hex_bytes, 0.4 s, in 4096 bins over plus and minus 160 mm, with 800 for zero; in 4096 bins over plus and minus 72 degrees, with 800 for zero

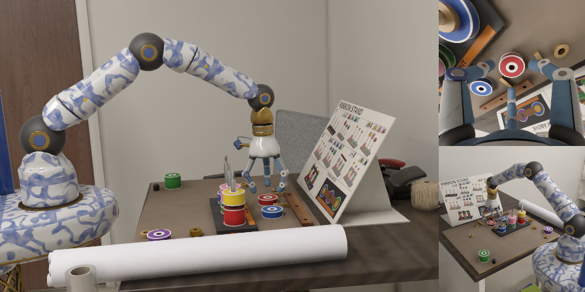R 114 389 1322, 3 100 1, 92 -3 38, 65, tips 0 -41 146, 35 20 147, -35 20 146. Base. Camera 449, -1 20 98, 100 5 0

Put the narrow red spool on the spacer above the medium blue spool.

80B8098F28008008008C88008008007EF7FE80380F7F6800800800800
